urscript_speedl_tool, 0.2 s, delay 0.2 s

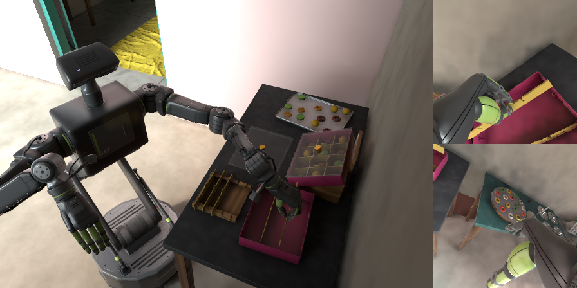R -357 816 505, 0 100 0, 69 0 -73, 96, tips 15 -12 123, 21 106 124, 4 106 125, -13 107 122, -28 104 102. L 224 943 638, 8 100 -2, -93 8 37, 0, tips 15 -40 124, 24 -54 126, 6 -54 125, -10 -42 56, -22 -42 51. Base. Camera 1053, -1 69 72, 100 2 0

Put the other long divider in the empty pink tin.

speedl(in_tool([0.000, 0.000, 0.000, 0.00, 0.00, 0.00]), a=5) # right
rq_move(0) # right
set_thumb([0.000, 0.000, 0.000]) # right
set_index([0.000, 0.000, 0.000]) # right
set_middle([0.000, 0.000, 0.000]) # right
set_ring([0.000, 0.000, 0.000]) # right
set_little([0.000, 0.000, 0.000]) # right
speedl(in_tool([-0.001, -0.004, 0.039, -0.06, -0.02, 0.00]), a=5) # left
rq_move(255) # left
set_thumb([0.000, 0.000, 0.000]) # left
set_index([0.000, 0.000, 0.000]) # left
set_middle([0.000, 0.000, 0.000]) # left
set_ring([0.000, 0.000, 0.000]) # left
set_little([0.000, 0.000, 0.000]) # left
set_base([0.000, 0.000, 0.00])
